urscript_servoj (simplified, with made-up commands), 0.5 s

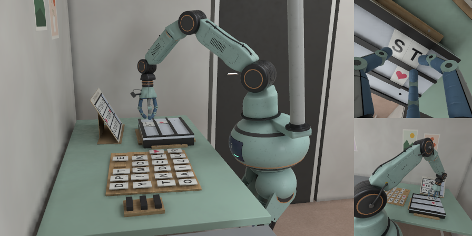R joints 46 44 85 13 52 37, 390 -384 91, 0 12 -99, -2 -99 -12, 43, tips 0 -49 147, 17 10 146, -18 12 148. Torso joints 290. Base. Camera 612 1329 541, -20 -94 -26, -98 21 0
servoj([0.7955, 0.7733, 1.4820, 0.2249, 0.9002, 0.6487])
rq_move(177)
set_thumb([0.000, -0.049, 0.147])
set_index([0.017, 0.010, 0.146])
set_middle([-0.018, 0.012, 0.148])
set_torso([0.290])
set_base([0.000, 0.000, 0.0000])

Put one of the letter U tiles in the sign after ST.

servoj([0.6395, 0.5428, 1.8971, 0.2257, 0.6607, 0.7919])
set_thumb([0.000, -0.048, 0.148])
set_middle([-0.017, 0.012, 0.148])
set_base([0.000, 0.000, 0.0001])
